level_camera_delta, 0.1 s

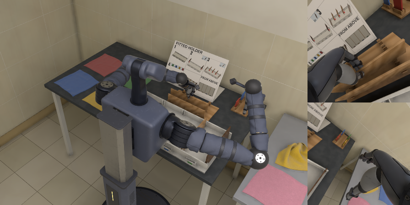R 511 1017 1148, 0 100 0, 59 0 81, 96, tips 15 -12 123, 21 106 124, 4 106 125, -13 107 122, -28 104 102. L 259 1244 1487, 0 100 0, -60 0 -80, 0, tips 15 -38 124, 23 -54 125, 7 -53 125, -10 -42 56, -22 -42 51. Base. Camera 1336, 2 66 75, 100 -2 0

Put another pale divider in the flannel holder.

R500500500 L500477500500500500499t503476490i498511496m498512493r500500500l500500500 B500500500
